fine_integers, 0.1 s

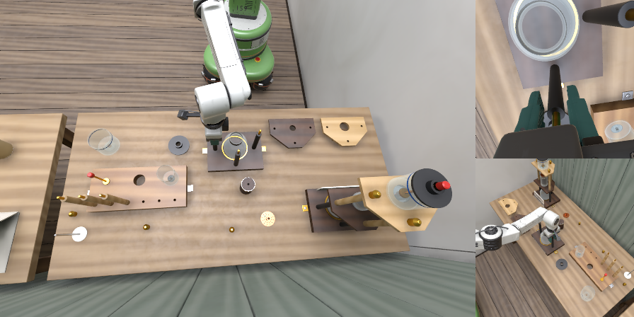R 1005 -68 857, 0 0 -100, 99 14 0, 30. Base. Camera 1303 -12 1541, -31 4 -95, -7 100 7
100522,-6799,85661,-20576,-23735,-39,2987,0,0,0

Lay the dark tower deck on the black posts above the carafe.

100486,-6797,89158,-20594,-23751,-54,4787,-18,10,0
